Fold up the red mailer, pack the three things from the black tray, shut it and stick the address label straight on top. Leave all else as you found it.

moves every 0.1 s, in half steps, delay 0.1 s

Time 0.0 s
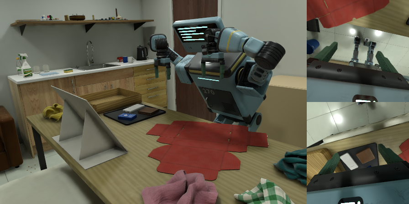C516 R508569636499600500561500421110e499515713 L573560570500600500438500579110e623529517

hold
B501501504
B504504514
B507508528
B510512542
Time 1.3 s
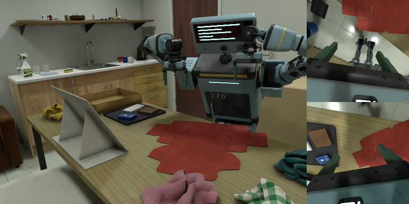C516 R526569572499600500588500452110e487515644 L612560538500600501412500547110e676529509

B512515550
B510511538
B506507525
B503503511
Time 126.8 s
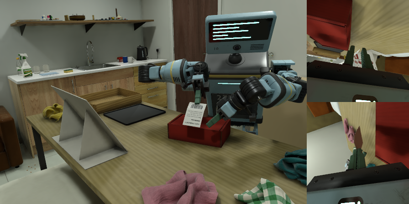C516 R542574499478552418526584547000e485552580 L550591477438570534452500412020e645565503

B490500500
B475500500
B461500500
R503494509497500501500 L503492509498500499500 B454500500
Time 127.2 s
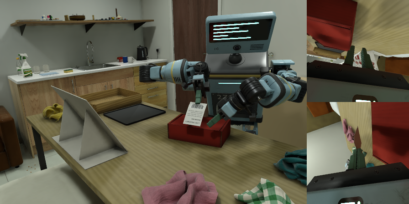C516 R544575505478553418526584547000e487552584 L552592482438570535452501412020e647565507

B457500500
B469500501
B486500501
L498506493
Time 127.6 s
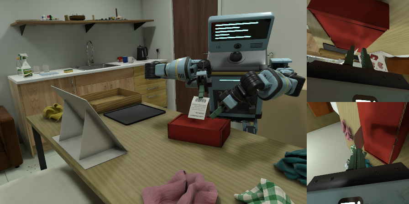C516 R550574522478551417525585546000e493552600 L558590499438571534452500412020e653565524

hold
hold
hold
hold
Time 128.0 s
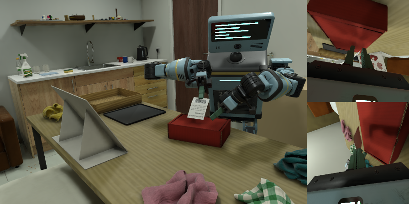C516 R550574520478552417525585546000e493552601 L558591498438571534452500412020e653565524

R500500500
hold
hold
R497520501
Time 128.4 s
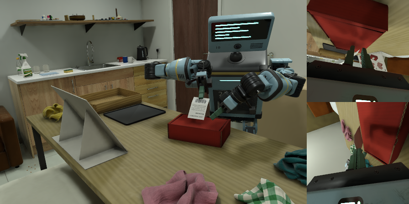C516 R550574521478552417525585547000e493552601 L558591498438571534452500412020e653565524

R497540501
R497548501
R499544502
R501540504e499526497
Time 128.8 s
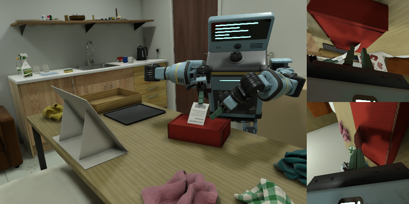C516 R550582521478552417525585546000e492554601 L558591498438571534452500412020e653565524

R503536505e499528496
R503534505e499522497
R501532503e503504497 L497502501
R501524503e503494499 L479500512
